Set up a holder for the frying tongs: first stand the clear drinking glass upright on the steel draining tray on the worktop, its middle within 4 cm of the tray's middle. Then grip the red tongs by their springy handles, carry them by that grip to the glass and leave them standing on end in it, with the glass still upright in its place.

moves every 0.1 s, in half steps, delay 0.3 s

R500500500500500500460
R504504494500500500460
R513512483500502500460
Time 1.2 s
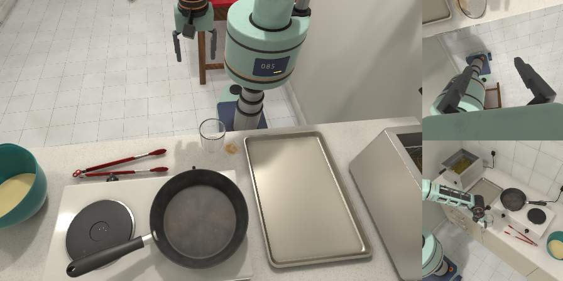C557 R488610386500600500401500489080e539503450

R524524465500502502500
R535536450500504502500
R546548434500504504467
R552556421500504504500
R559564413500504504500
R561570409500506504500
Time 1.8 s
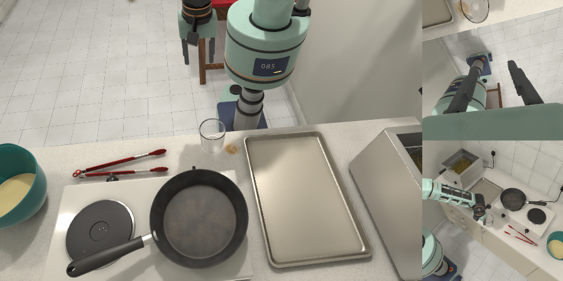C557 R491614382500600500400500490041e539504447

R559578413498506504500
R557586419498506504500
R546588432498506504500
R533588448
R520576465500504504500
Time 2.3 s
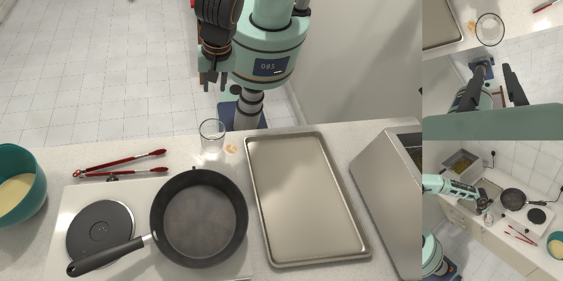C557 R501626366497600501400497494033e541511433

R511564481
R505544490
hold
hold
hold
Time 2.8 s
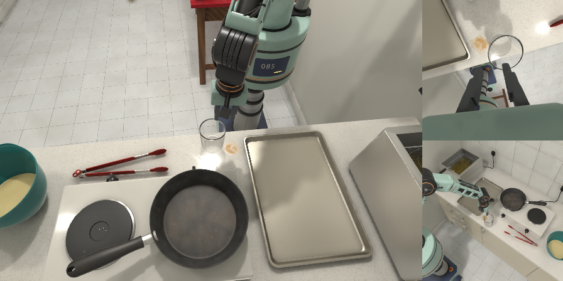C557 R508642355495600500400495497033e542521420

hold
R500520502
R500542500
R502570500498502500500
R502588500
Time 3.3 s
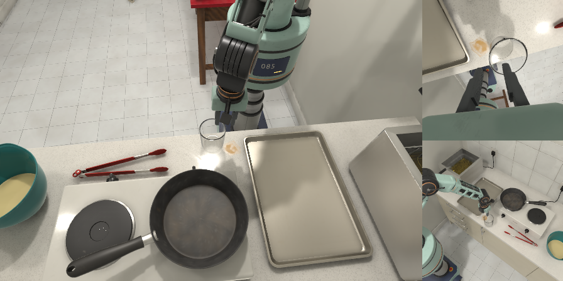C557 R508645355494600500400494497033e542522418

R502590502
R500582502
R500562500
R500542500
R502524500
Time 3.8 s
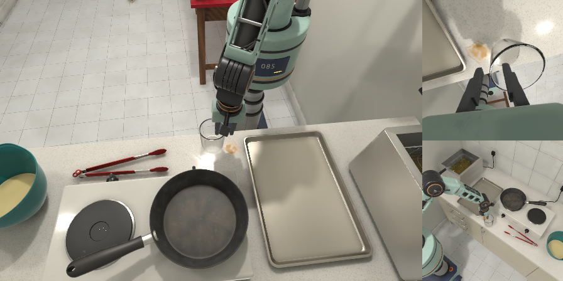C557 R508659355494600500400494498033e540528413

hold
hold
R500502502500500500467
R500500502
hold
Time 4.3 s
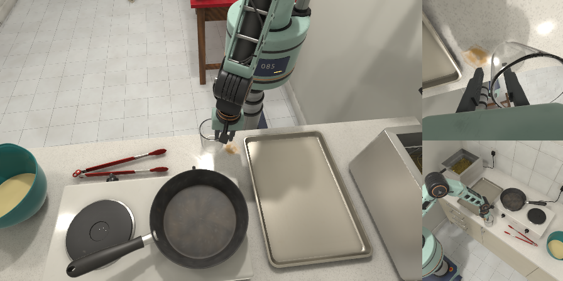C557 R508666355494600499400494498033e538533409

hold
R500498500
hold
hold
hold
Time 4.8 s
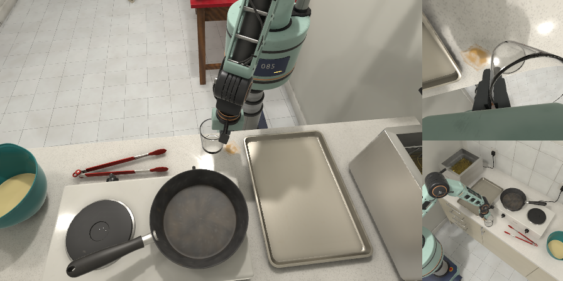C557 R508667355494600499400494498004e538533409

hold
hold
R500496500
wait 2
R500486502
R502478502500498500500
R504462502
R506452502
R506446500
R506450500500500502500
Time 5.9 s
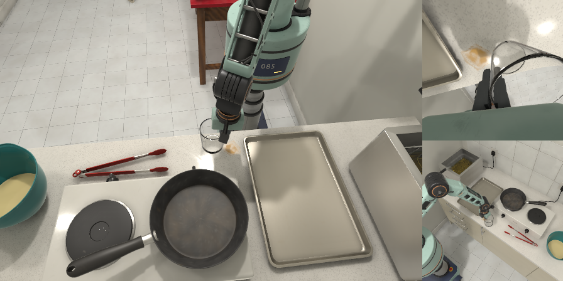C557 R508665355494600499400494498004e538532409

R504464502
R502478500
hold
hold
hold
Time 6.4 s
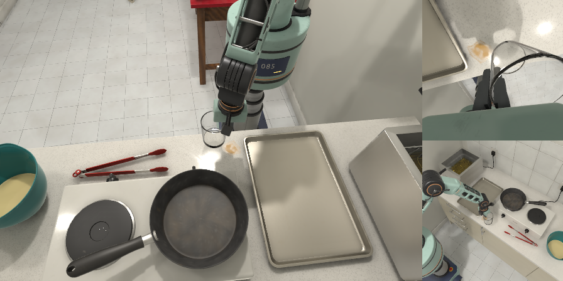C557 R509657355494600499400494497004e540527413

hold
R516498495
R535498488
R559498477
R578498470
R596498461
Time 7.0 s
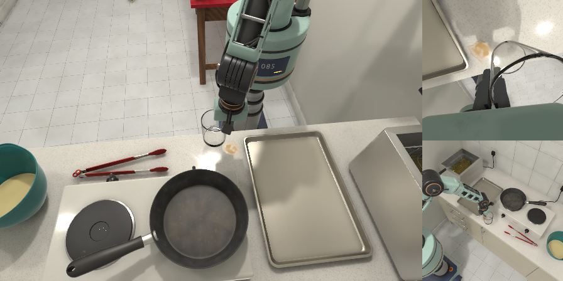C557 R510656355494600499400494497004e541527414

R611498452
R621498443
R624498437
R622498433
R620496426500500500500
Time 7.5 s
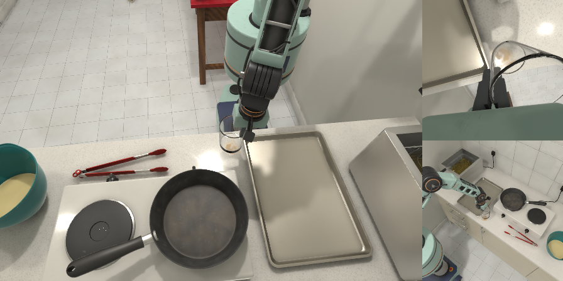C557 R525656348494600500400494497004e549528411

R617496420
R613496416
R611498414
R607502414
R594516423
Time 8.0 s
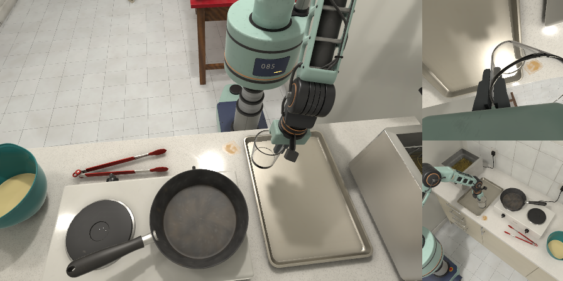C557 R548656335494600500400494497004e562534406

R578532436
R552546457
R531548474
R515540489
R506526496
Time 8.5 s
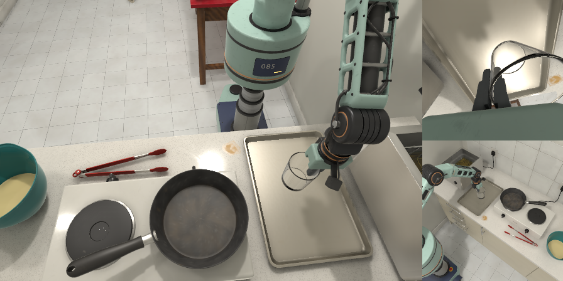C557 R567658319494600500400494497004e572547398

R502514498
hold
hold
hold
R500500502500500500528
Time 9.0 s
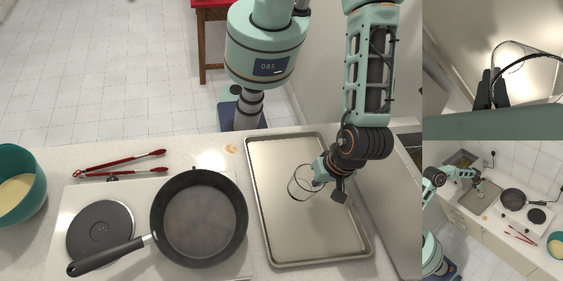C557 R571665315494600500400494497004e574554395

hold
hold
hold
hold
hold
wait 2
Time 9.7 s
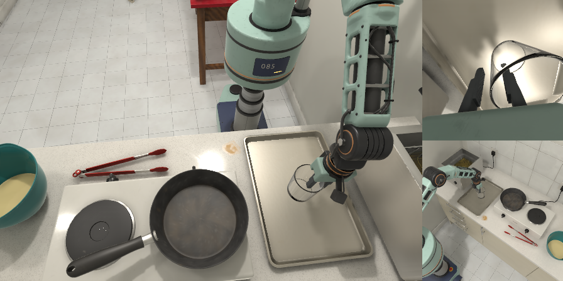C557 R572666315494600500400494497034e574554395

R500480500
R500460500
R500428500
R498406502500502500500
R496382502500508500500
R486368505498516500500
R455376514494526498500
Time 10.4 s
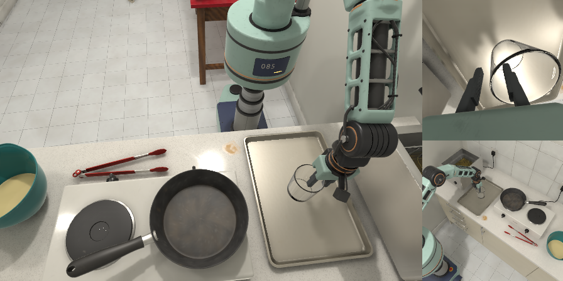C557 R572661315494600500400494497034e574551396

R420398526492532498500
R388436538492538496500
R369466543492540496518e454444538
R359488546492540498500
R355496548492540498500
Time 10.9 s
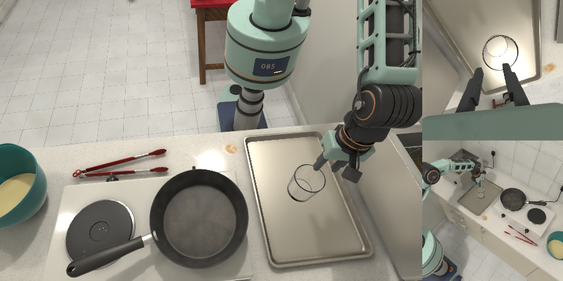C557 R566639317495600498401495509034e571538403

R351500550492540498500
R351500550490540497500
R351502548490540497500
R351504544490540497500
R350508540492540496500
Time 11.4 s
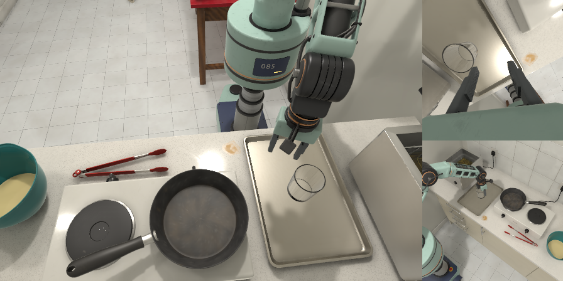C557 R540635325496600493406498535052e561529410

R346510534492540496500
R346514528492542496500
R347518522490542497500
R347522516490540497500
R345524512490540497500
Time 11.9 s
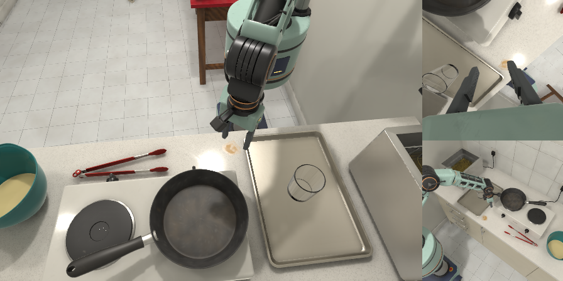C557 R511636334496599488419504559052e549526413

R345528506490540497500
R346530500490540497500
R348534494490540497500
R348538488490540497500
R349540484490540497500
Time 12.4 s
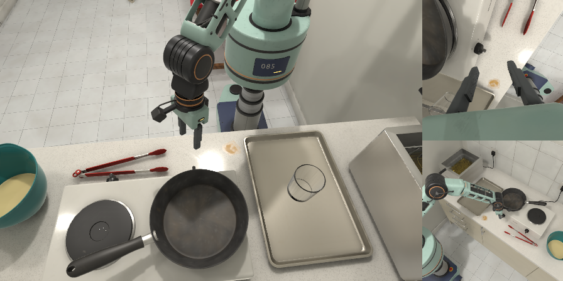C557 R481640337494599484438509578052e534532411

R349540482490540497500
R349542480490542497500
R351542480490540497500
R363538480492532498500
R381534483494522500500
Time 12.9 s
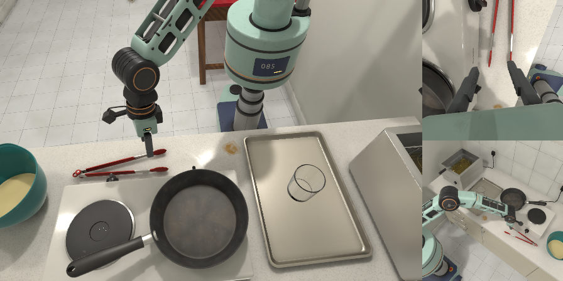C557 R452647335491598480462515591052e517547407

R405526487496514500500
R426520490
R454512495
hold
R492502500
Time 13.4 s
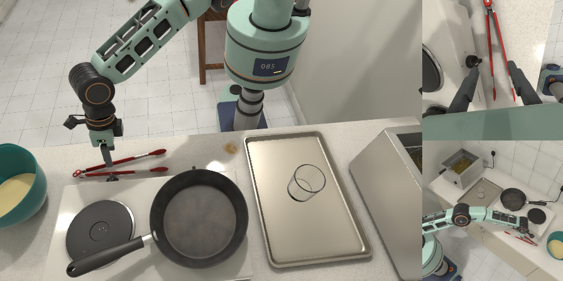C557 R426655331489597478481520596052e500572406

hold
hold
hold
hold
hold
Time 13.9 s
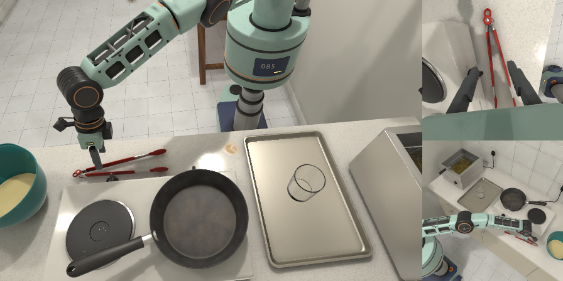C557 R420656331488597477483520596052e495581408

R500500500
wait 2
R500514500500500502496
R498532498
R498554496500498504500
R496568494498498504500
R496566496
R498560496498500504500
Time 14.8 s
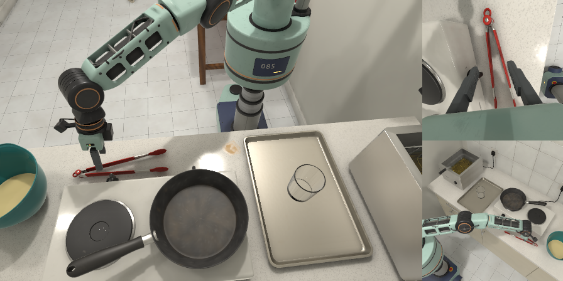C557 R420658331488597477482520596052e495582408

R498544496
R498530498
R498516498
hold
hold
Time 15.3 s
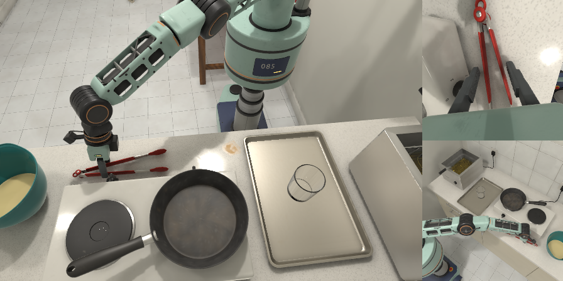C557 R419670330486596476481521596048e494590407

R500504500500500500460
R500504502500500500460
R500504500500500500460
hold
R500502500500500500460
R500498500500500500490
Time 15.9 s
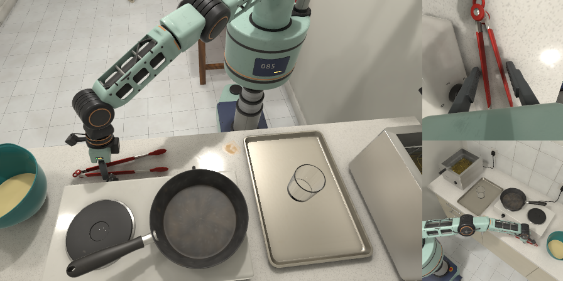C557 R419672329485596477481521596047e494592407

R500498500498500500493
R500498502500500500494
R500498502500500500494
hold
R502498502500500500490
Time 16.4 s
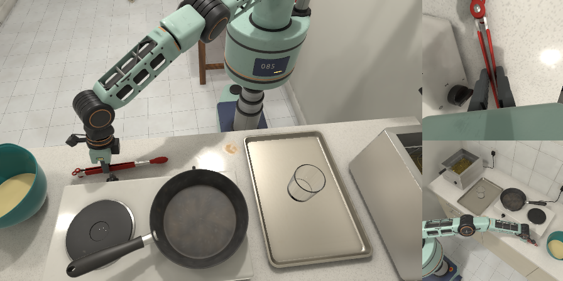C557 R419672329485596477481521596012e494592407

R500498500500500500493
R502498500500500500494
R500498500500500500494
hold
hold
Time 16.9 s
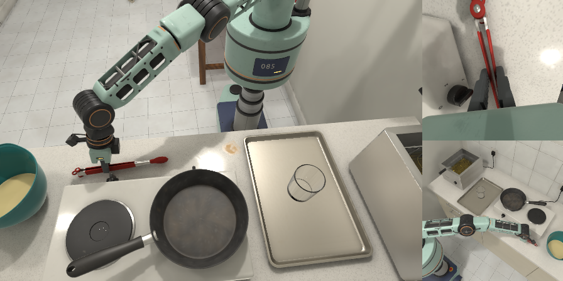C557 R419672329485596476481521596012e494591407

hold
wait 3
R502486502
R506474504
R510454507498498500500
R514440509
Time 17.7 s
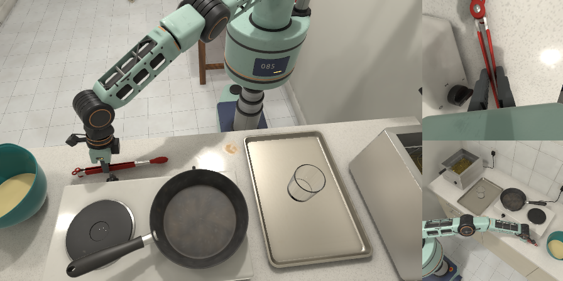C557 R419672329485596477482521596012e494592407

R511434511
R511440511
R508458506
hold
hold
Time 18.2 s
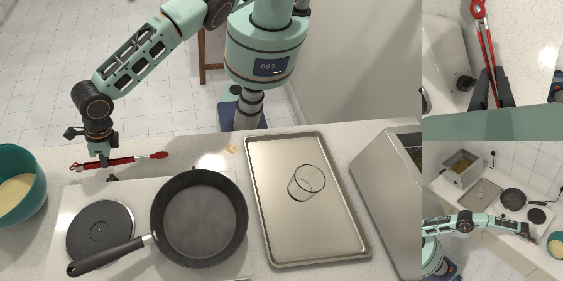C557 R421665330485596476481521596012e497581407

hold
hold
R512482497498498504500
R522466493494496508500
R541442488489492513500e558402495
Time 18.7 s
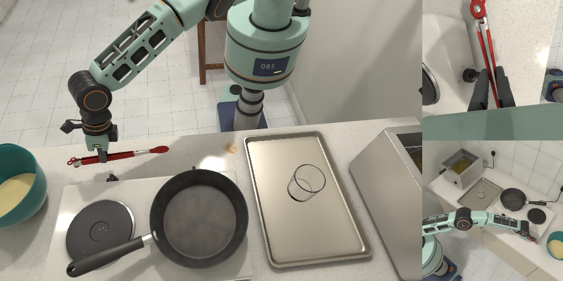C557 R422660331485596476481521596012e498576407

R555426487485488519500
R571410484481486525500
R585398481476484529500
R597392479476482533500
R605394478476480533500
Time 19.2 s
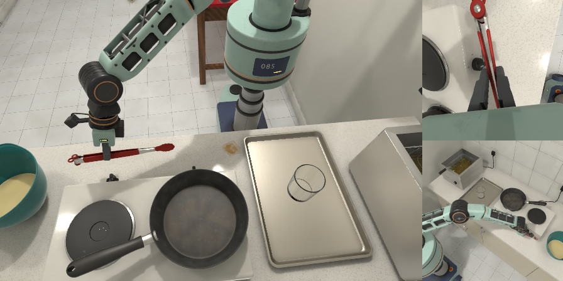C557 R427652329479593469474525593012e504564406

R612398474476480533500
R616400474474480533500
R620404473474480533500
R624408473474480533500
R626414471474480533500
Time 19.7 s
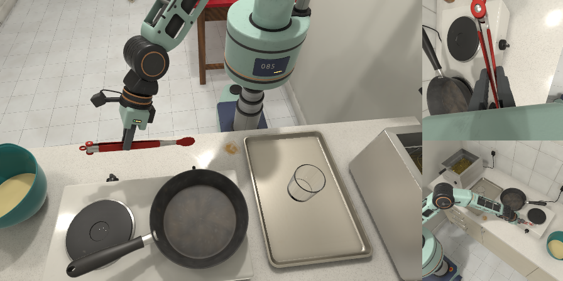C557 R446632324465580451457533584012e521537412

R630420471474480533500
R634424471474480533500
R636428471472480533500
R640432472472480535500
R642438474472480535500
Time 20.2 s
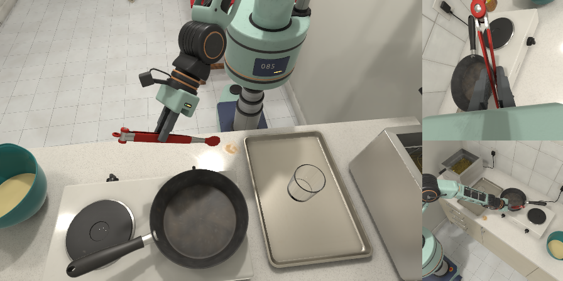C557 R470615318456561434439534571012e532521423

R644442476474480535500
R645442480472480535500
R647446484472480535500
R649450486472480535500
R651452488472480535500
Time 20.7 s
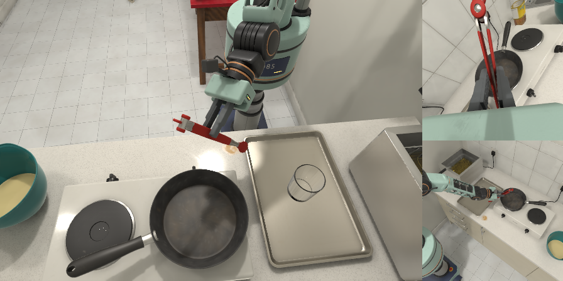C557 R497602313455537419423529556012e542515427

R653456492472480535500
R655460494472480535500
R654464498472480535500
R656474501472478535500
R652484502474480535500e550530463
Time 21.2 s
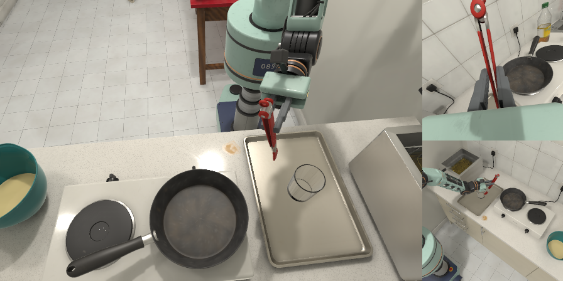C557 R526593310461511409411518541012e553514426

R632504501476482529500e544538456
R604524498483488521500
R568538498
R540542496
R518532499498498502500
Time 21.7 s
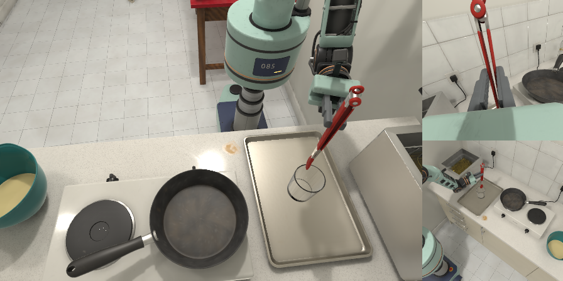C557 R555590309473488404404503527012e563518420

hold
hold
hold
hold
hold
